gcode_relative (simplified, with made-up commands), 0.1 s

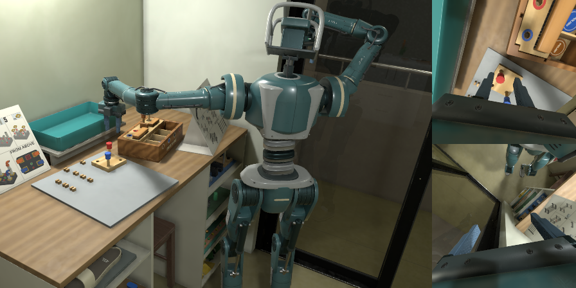R 329 -172 472, 0 1 -100, -34 94 0, 110. L 264 693 152, 0 1 -100, -39 -92 -1, 42. Base. Camera -1376 524 869, 89 -17 -43, -15 -99 7

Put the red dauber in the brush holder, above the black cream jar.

T2 G91 G1 X-7.2 Y4.3 Z-7.4 A0.0 B-0.1 C0.1 S42.2
